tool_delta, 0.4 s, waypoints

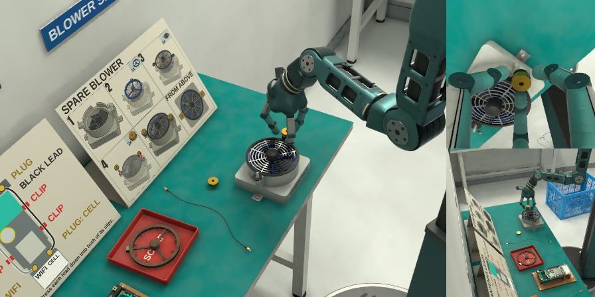R 92 986 1044, 0 100 0, 92 0 -39, 36, tips 0 -27 153, 23 13 153, -23 13 152. Camera 1076, -5 70 71, 100 7 0

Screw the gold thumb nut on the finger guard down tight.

R501500500500500415499t500500500i500499500m501500500
